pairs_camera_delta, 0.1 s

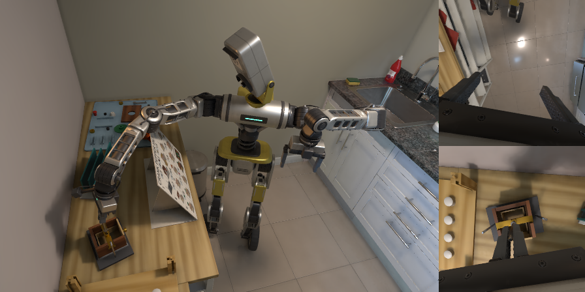R -417 257 987, -30 81 51, -55 -58 60, 7. L 292 74 1024, -8 75 65, 99 14 -4, 110. Base. Camera 1047, 8 -75 -66

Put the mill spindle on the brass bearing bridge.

R: position x=-1 y=+3 z=+3 grip=-7 | L: position x=+0 y=+0 z=+0 | base forward=+0 left=+0 turn_left=+0.0
